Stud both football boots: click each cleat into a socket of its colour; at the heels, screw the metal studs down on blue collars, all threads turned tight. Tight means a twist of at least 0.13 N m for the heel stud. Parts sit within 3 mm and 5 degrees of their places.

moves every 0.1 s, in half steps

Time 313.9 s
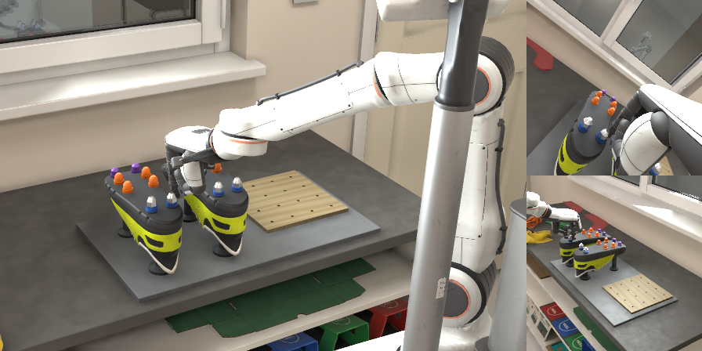C526 R467699640484595526451470582000t530563614i524574679m509562605r486557594l468555585e584605561

R521500473
R508498473i501494498
R496498476i501493498
R481500485i500498499
R471500495i500501500
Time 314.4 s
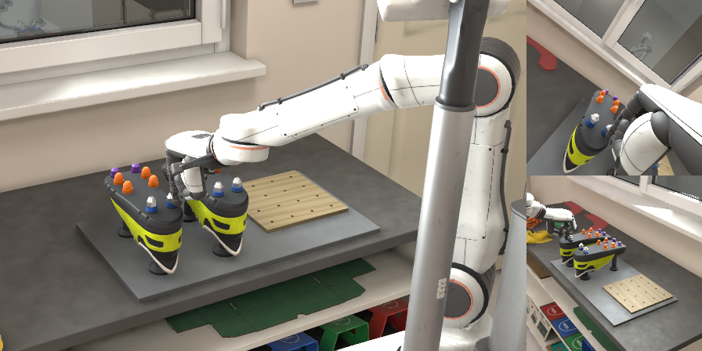C526 R466699634484595526451470582000t530563614i525564675m509562605r486557594l468555585e586605560

R468500503
R467498507i500502501
R472498516i499504502
R482500526i499505502
R496500528i499506502
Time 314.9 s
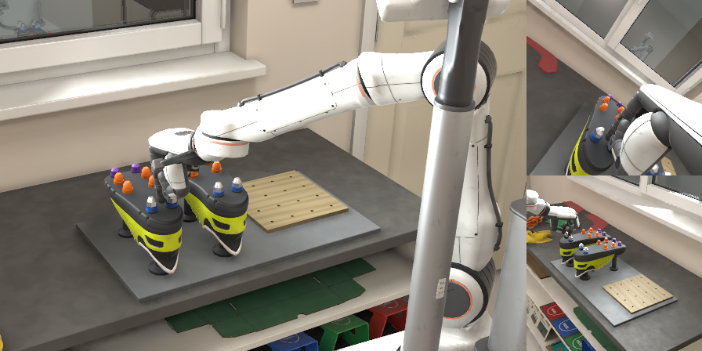C526 R459699638485596525451471582000t530563614i525565676m509562605r486557594l468555585e578606562

R508498522i499503501
R523496513i500503501
R535496507i500502501
R540498498
R539500490i500496499
